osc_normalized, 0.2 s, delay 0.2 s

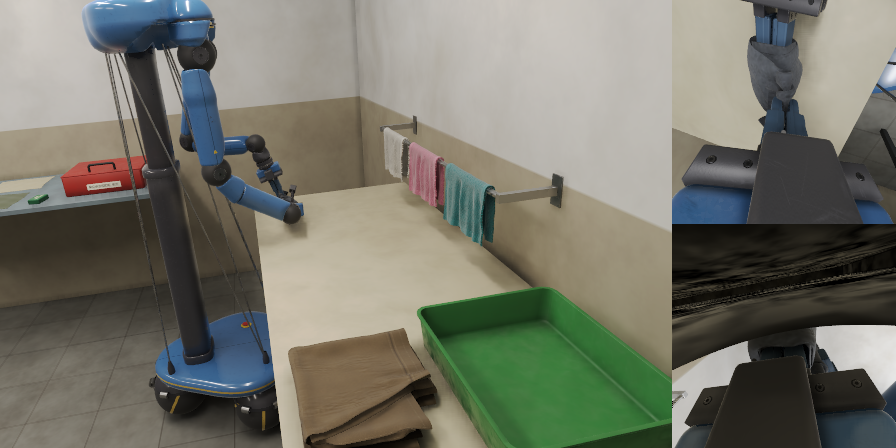R 341 64 50, 11 97 -22, -99 11 0, 7. L 303 95 108, 31 -3 -95, -94 10 -32, 7. Base. Camera 159 -1850 702, 17 92 -36, 97 -21 -7

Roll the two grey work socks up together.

[0.000, 0.000, 0.000, 0.000, 0.000, 0.000, 0.97, -0.024, -0.006, -0.054, 0.001, -0.044, 0.000, 0.88, 0.000, 0.000, 0.000]
